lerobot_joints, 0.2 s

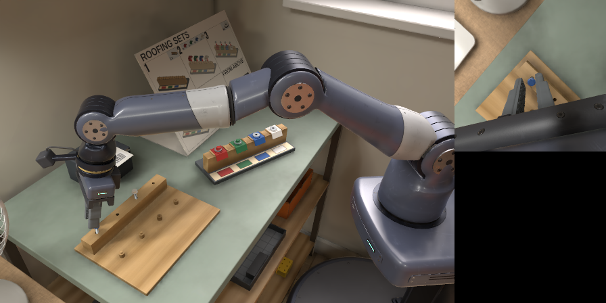R joints -3 68 24 5 74 -21, 771 60 87, 22 10 -97, 40 -92 0, 19. Torso joints 455. Base. Camera 554 616 672, -8 -79 -61, -100 9 1
{"j1.pos": -3.2, "j2.pos": 68.4, "j3.pos": 24.4, "j4.pos": 5.1, "j5.pos": 74.0, "j6.pos": -20.9, "grip.pos": 17, "t1.pos": 454.8, "forward.pos": 0.0, "left.pos": 0.0, "turn_left.pos": 0.0}

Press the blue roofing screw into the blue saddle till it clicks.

{"j1.pos": -3.2, "j2.pos": 68.7, "j3.pos": 25.5, "j4.pos": 5.2, "j5.pos": 72.7, "j6.pos": -21.1, "grip.pos": 17, "t1.pos": 454.9, "forward.pos": 0.0, "left.pos": 0.0, "turn_left.pos": 0.0}
